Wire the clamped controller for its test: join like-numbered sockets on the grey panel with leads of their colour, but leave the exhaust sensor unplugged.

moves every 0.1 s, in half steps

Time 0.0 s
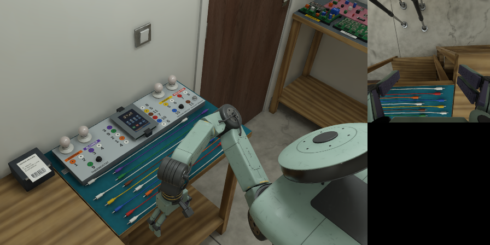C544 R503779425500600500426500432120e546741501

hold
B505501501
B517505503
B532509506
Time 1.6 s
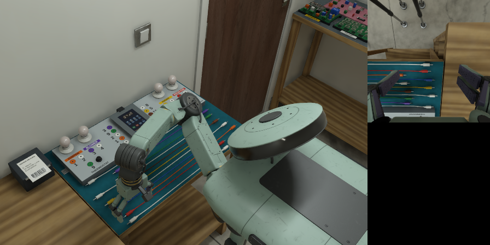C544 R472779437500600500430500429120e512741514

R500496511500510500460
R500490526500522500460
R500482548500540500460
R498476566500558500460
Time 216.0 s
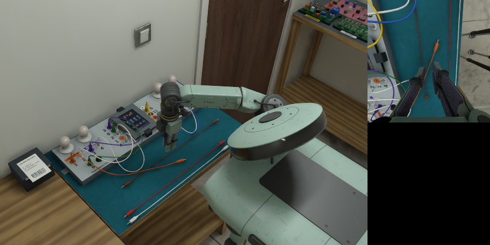C544 R500783509498600500560501420018e590736512

R559560509499532497500
R534562506501518498500
R514548504501508498500
R504528502
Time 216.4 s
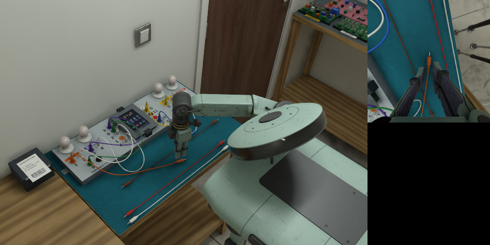C544 R509794511499600500546500411018e599739508

R500512500
R500504500
hold
hold
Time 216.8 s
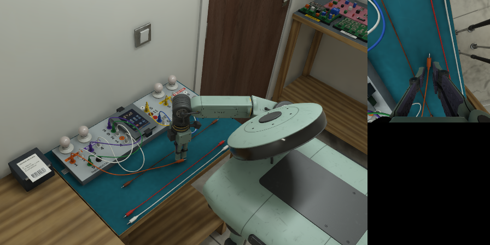C544 R509796511500600500546500411018e599740508

hold
R498510499500504500500
R498524499500506500500
R498532499500506500500
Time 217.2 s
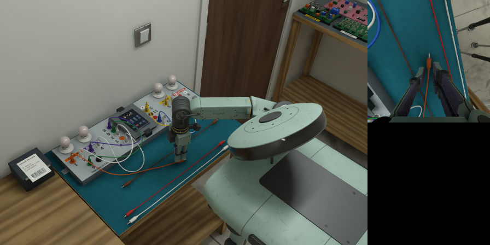C544 R509800511500600500544500410018e599740509

R498536499500508500500
R499530497
R499522497
R500512500
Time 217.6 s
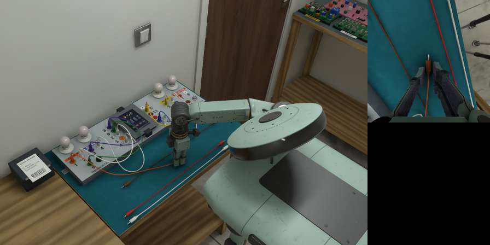C544 R508805510500600500541500409018e599742510

R500508500500500500492e500510506
hold
hold
hold
R500498500
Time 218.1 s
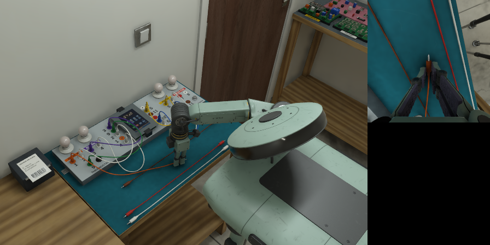C544 R508806510500600500541500409012e599743510

R500482500
R499464502500498500500
R497442503499492502500
R494432504498482504500
